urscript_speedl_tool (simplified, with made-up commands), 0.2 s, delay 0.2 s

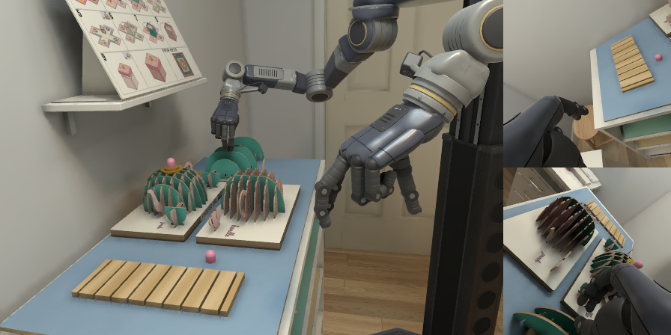R -86 303 1128, -10 99 1, -14 0 -99, 12, tips 15 33 124, 24 61 125, 6 60 126, -10 41 66, -22 39 60. L 137 212 436, 0 100 1, 100 0 10, 96, tips 15 12 123, 24 -105 125, 6 -106 126, -10 -40 66, -21 -39 60. Base. Camera 436, -2 32 95, 100 6 0

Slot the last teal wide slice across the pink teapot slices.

right: speedl(in_tool([-0.013, -0.035, 0.004, 0.00, 0.00, 0.00]), a=5)
right: rq_move(223)
right: set_thumb([0.000, 0.000, 0.000])
right: set_index([0.000, 0.000, 0.000])
right: set_middle([0.000, 0.000, 0.000])
right: set_ring([0.000, 0.000, 0.000])
right: set_little([0.000, 0.000, 0.000])
left: speedl(in_tool([0.000, 0.000, 0.000, 0.00, 0.00, 0.00]), a=5)
left: rq_move(0)
left: set_thumb([0.000, 0.000, 0.000])
left: set_index([0.000, 0.000, 0.000])
left: set_middle([0.000, 0.000, 0.000])
left: set_ring([0.000, 0.000, 0.000])
left: set_little([0.000, 0.000, 0.000])
set_base([0.000, 0.000, 0.00])
